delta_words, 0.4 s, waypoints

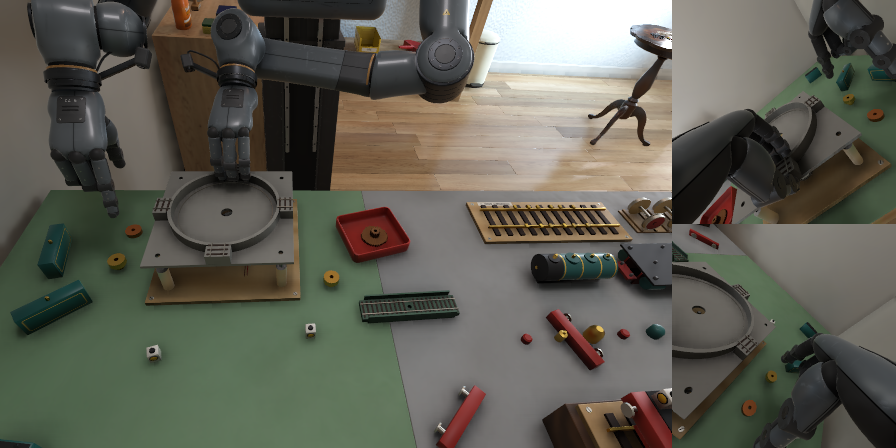R -312 399 448, 0 100 0, 19 0 -98, 69, tips 17 -13 122, 29 102 125, 6 44 75, -13 40 66. L -151 414 523, 2 97 -22, -6 22 97, 20, tips 17 -25 123, 25 -62 125, 6 -61 124, -14 -66 121. Base. Camera 510, 6 71 70, 100 -9 0

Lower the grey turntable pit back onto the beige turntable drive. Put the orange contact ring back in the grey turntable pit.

R right 0t500500500i501503499m500500499r500500499 L up 1 tipnear 1 close 15t503462484i498523490m500512494r499506498 B500500500
